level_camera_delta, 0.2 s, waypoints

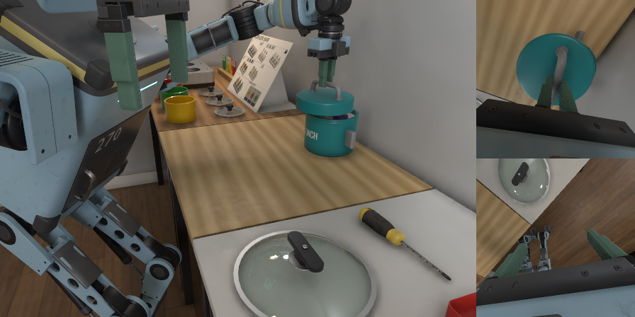R -93 91 396, 0 100 0, -26 0 -97, 110. L 242 230 981, 0 100 1, 85 0 53, 13. Base. Camera 438, -1 43 90, 100 2 0

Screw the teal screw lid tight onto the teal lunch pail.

R500500500 L504500502500492500487 B500500500
